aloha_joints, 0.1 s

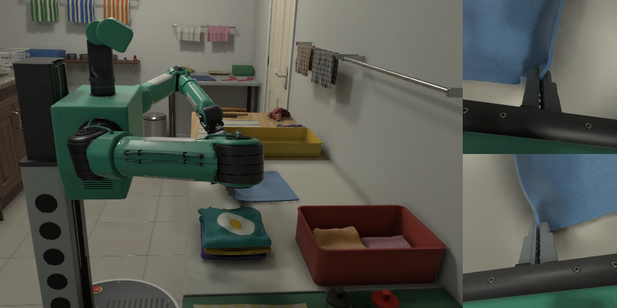R joints 100 32 -106 130 -110 61 11, 453 -21 45, 26 32 -91, 96 0 28, 3. L joints 109 63 -117 136 -103 54 -17, 455 199 46, 27 -32 -91, -96 0 -29, 3. Torso joints 505. Base. Camera 315 -1192 610, 11 93 -34, 99 -10 3
[1.898, 1.104, -2.039, 2.377, -1.793, 0.949, -0.296, 0.03, 1.746, 0.567, -1.842, 2.264, -1.918, 1.060, 0.192, 0.02, 0.505, 0.000, 0.000, 0.000]

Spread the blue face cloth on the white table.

[1.887, 1.117, -2.049, 2.420, -1.798, 0.963, -0.267, 0.03, 1.729, 0.563, -1.850, 2.306, -1.937, 1.063, 0.242, 0.03, 0.503, 0.000, 0.000, 0.000]
